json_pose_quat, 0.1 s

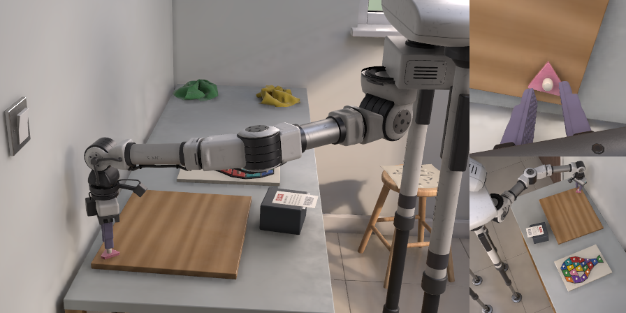R 905 140 58, 0 0 -100, -34 94 0, 26. Base. Camera 579 1520 851, 2 -92 -38, -100 -2 2
{"arm": {"position": [0.905, 0.140, 0.058], "rotation": [0.001, -0.175, 0.985, -0.002], "gripper": 0.026}, "base": [0.000, 0.000, 0.000]}

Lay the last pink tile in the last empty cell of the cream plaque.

{"arm": {"position": [0.905, 0.140, 0.044]}}
